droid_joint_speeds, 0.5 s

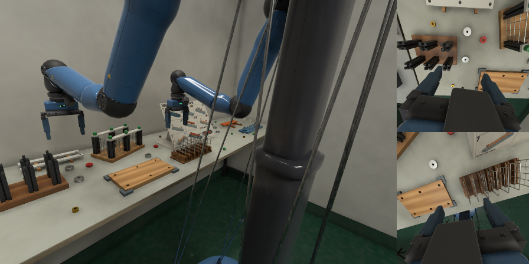R joints -20 9 104 0 -113 20, 455 -75 201, 0 0 -100, 0 -100 0, 94. L joints 19 22 85 0 -108 -19, 541 371 200, 0 0 -100, 0 -100 0, 94. Torso joints 820. Base. Camera -265 437 439, 70 -65 -30, -66 -75 7

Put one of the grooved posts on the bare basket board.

[0.01, 0.00, 0.00, 0.00, 0.00, 0.00, 0.00, 0.00, 0.00, 0.00, 0.00, 0.00, 0.00, 0.00, 0.000, 0.006, 0.177, -0.174]
